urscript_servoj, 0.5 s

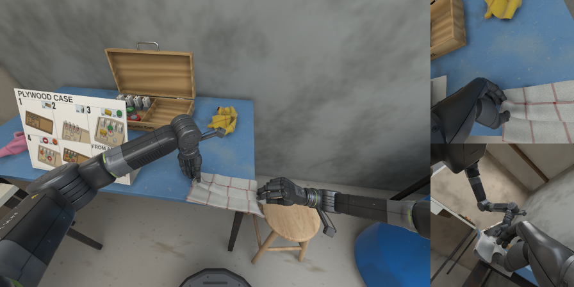R joints 64 56 -112 82 24 68 31, 384 -163 4, 12 86 -50, 7 50 87, 18, tips 15 30 124, 24 63 125, 6 63 125, -10 40 66, -22 39 60. L joints 66 24 -69 94 58 -98 77, 455 62 27, -48 -13 -87, -84 -22 50, 21, tips 15 -29 124, 21 -65 126, 4 -65 125, -13 -65 122, -28 -68 109. Torso joints 251. Base. Head 0 42. Camera 114 -2 560, 69 0 -73, 0 -100 0
servoj([1.1141, 0.9834, -1.9524, 1.4381, 0.4211, 1.1878, 0.5367]) # right
rq_move(207) # right
set_thumb([0.015, 0.030, 0.124]) # right
set_index([0.024, 0.063, 0.125]) # right
set_middle([0.006, 0.063, 0.125]) # right
set_ring([-0.010, 0.040, 0.066]) # right
set_little([-0.022, 0.039, 0.060]) # right
servoj([1.1525, 0.4195, -1.2091, 1.6437, 1.0061, -1.7046, 1.3503]) # left
rq_move(199) # left
set_thumb([0.015, -0.029, 0.124]) # left
set_index([0.021, -0.065, 0.126]) # left
set_middle([0.004, -0.065, 0.125]) # left
set_ring([-0.013, -0.065, 0.122]) # left
set_little([-0.028, -0.068, 0.109]) # left
set_torso([0.251])
set_base([0.000, 0.000, 0.0000])
set_head([-0.0006, 0.7324])

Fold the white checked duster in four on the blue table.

rq_move(251) # right
set_thumb([0.015, 0.038, 0.124]) # right
set_index([0.024, 0.053, 0.126]) # right
set_middle([0.006, 0.055, 0.125]) # right
set_little([-0.021, 0.039, 0.060]) # right
rq_move(243) # left
set_thumb([0.015, -0.036, 0.124]) # left
set_index([0.021, -0.053, 0.125]) # left
set_middle([0.004, -0.056, 0.125]) # left
set_ring([-0.013, -0.056, 0.122]) # left
set_little([-0.028, -0.058, 0.109]) # left
set_head([-0.0017, 0.7328])
